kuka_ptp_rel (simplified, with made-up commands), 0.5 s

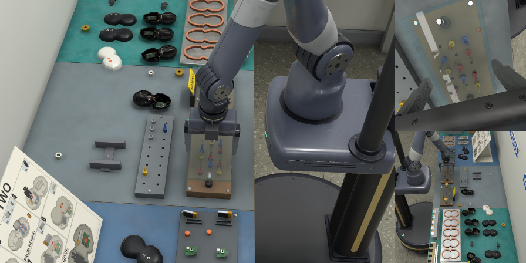R joints -28 32 122 0 26 -60, 316 137 871, 1 0 -100, -100 2 -1, 103. Torso joints 528. Base. Camera 313 1020 1902, 3 -67 -74, -100 -5 0

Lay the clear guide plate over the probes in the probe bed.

PTP_REL {A1 0.13, A2 1.44, A3 -0.22, A4 0.00, A5 -1.22, A6 -0.13}
GRIP(93.4)
